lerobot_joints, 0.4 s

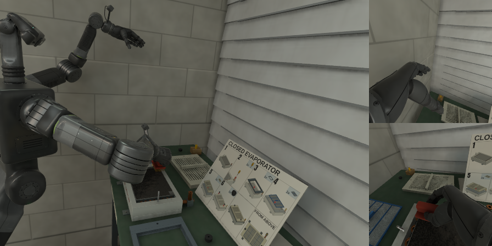R joints 53 79 -74 122 27 -38 116, 463 -284 126, 33 57 -75, 86 -50 0, 18, tips 15 30 124, 23 63 125, 6 64 125, -10 42 56, -22 41 51. L joints 104 13 -33 72 51 -89 66, 565 42 648, 33 -66 -67, -94 -20 -26, 96, tips 15 12 123, 21 -106 124, 4 -106 125, -13 -107 122, -28 -104 102. Torso joints 364. Base. Camera -271 -972 609, 77 58 -27, 62 -77 10
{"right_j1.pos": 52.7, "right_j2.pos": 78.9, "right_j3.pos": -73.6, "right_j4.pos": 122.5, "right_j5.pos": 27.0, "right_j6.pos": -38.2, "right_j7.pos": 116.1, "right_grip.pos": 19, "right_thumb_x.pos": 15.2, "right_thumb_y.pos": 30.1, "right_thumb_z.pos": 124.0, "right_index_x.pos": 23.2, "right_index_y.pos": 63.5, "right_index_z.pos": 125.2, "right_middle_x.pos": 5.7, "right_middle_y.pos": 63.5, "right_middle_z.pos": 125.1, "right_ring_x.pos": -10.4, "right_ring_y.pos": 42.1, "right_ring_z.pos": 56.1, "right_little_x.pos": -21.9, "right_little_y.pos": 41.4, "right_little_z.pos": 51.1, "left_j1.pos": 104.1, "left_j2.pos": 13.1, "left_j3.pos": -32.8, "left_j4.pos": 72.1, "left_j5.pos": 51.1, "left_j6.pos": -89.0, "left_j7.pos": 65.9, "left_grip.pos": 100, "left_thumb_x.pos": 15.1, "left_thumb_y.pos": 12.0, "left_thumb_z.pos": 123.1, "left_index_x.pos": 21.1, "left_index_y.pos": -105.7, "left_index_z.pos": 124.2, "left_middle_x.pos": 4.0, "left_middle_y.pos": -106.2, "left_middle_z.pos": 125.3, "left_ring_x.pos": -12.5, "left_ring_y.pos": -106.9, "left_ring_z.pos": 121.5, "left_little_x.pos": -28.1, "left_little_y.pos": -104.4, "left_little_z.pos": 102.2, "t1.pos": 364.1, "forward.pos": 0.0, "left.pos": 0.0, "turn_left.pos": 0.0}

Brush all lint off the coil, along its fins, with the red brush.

{"right_j1.pos": 51.3, "right_j2.pos": 80.2, "right_j3.pos": -73.9, "right_j4.pos": 122.2, "right_j5.pos": 25.3, "right_j6.pos": -35.9, "right_j7.pos": 117.0, "right_grip.pos": 4, "right_thumb_x.pos": 18.1, "right_thumb_y.pos": 54.6, "right_thumb_z.pos": 114.8, "right_index_x.pos": 21.6, "right_index_y.pos": 50.6, "right_index_z.pos": 121.1, "right_middle_x.pos": 6.0, "right_middle_y.pos": 52.7, "right_middle_z.pos": 120.6, "right_ring_x.pos": -10.6, "right_ring_y.pos": 42.3, "right_ring_z.pos": 55.9, "right_little_x.pos": -21.2, "right_little_y.pos": 40.6, "right_little_z.pos": 51.9, "left_j1.pos": 104.1, "left_j2.pos": 13.1, "left_j3.pos": -32.8, "left_j4.pos": 72.1, "left_j5.pos": 51.1, "left_j6.pos": -89.0, "left_j7.pos": 65.9, "left_grip.pos": 100, "left_thumb_x.pos": 15.0, "left_thumb_y.pos": 12.0, "left_thumb_z.pos": 123.1, "left_index_x.pos": 21.1, "left_index_y.pos": -105.6, "left_index_z.pos": 124.2, "left_middle_x.pos": 4.0, "left_middle_y.pos": -106.2, "left_middle_z.pos": 125.3, "left_ring_x.pos": -12.6, "left_ring_y.pos": -106.9, "left_ring_z.pos": 121.5, "left_little_x.pos": -28.2, "left_little_y.pos": -104.3, "left_little_z.pos": 102.2, "t1.pos": 364.1, "forward.pos": 0.2, "left.pos": 0.2, "turn_left.pos": 0.0}
